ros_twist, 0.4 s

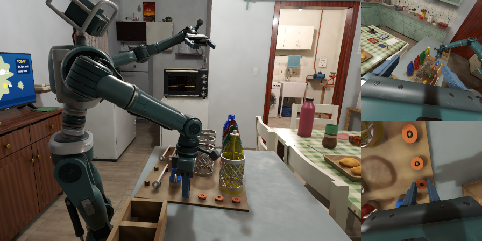R 310 -526 30, -1 1 -100, -50 -87 0, 26. L 596 -9 500, -4 -93 -37, -100 4 0, 110. Base. Camera 37 -1167 421, 35 91 -23, 93 -36 2

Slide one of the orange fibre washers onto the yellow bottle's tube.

right_twist: {linear: {x: 0.116, y: -0.002, z: 0.187}, angular: {x: 0.00, y: 0.00, z: 0.19}}
right_gripper: {position: 0.016}
left_twist: {linear: {x: 0.000, y: 0.000, z: 0.000}, angular: {x: 0.00, y: 0.00, z: 0.00}}
left_gripper: {position: 0.110}
cmd_vel: {linear: {x: 0.000, y: 0.000}, angular: {z: 0.000}}
